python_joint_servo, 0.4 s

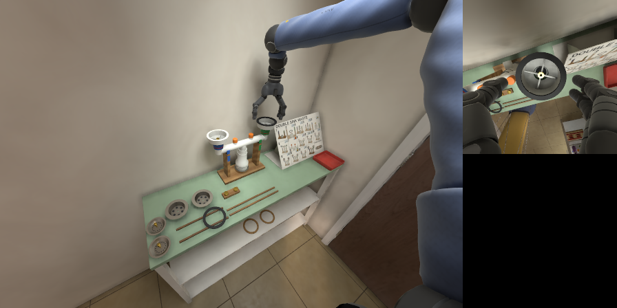R joints 127 29 -134 79 -70 36 -136, 909 -320 356, 2 3 -100, 0 -100 -3, 122, tips 0 -73 176, 15 72 178, -15 71 178. Torso joints 731. Base. Head -8 38. Camera 144 -18 718, 78 -10 -62, -13 -99 0
arm.servo_j([2.225, 0.508, -2.345, 1.381, -1.229, 0.625, -2.368])
arm.gripper.move(0.122)
arm.move_thumb(0.000, -0.073, 0.176)
arm.move_index(0.015, 0.072, 0.178)
arm.move_middle(-0.015, 0.071, 0.178)
torso.move(0.731)
base.move(0.000, 0.000, 0.000)
head.move(-0.134, 0.663)

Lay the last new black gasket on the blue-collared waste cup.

arm.servo_j([2.261, 0.578, -2.248, 1.609, -1.257, 0.545, -2.039])
arm.gripper.move(0.123)
arm.move_thumb(0.000, -0.074, 0.176)
arm.move_middle(-0.015, 0.072, 0.178)
head.move(-0.132, 0.663)
